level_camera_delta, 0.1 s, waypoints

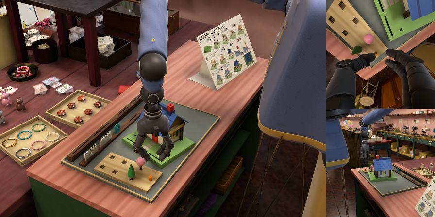R -33 985 1144, 1 100 1, 96 -1 27, 27, tips 0 -25 176, 15 24 178, -15 24 178. Camera 1107, 0 57 82, 100 0 0

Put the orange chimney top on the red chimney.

R489537469499497500501t500500500i500501500m500500500
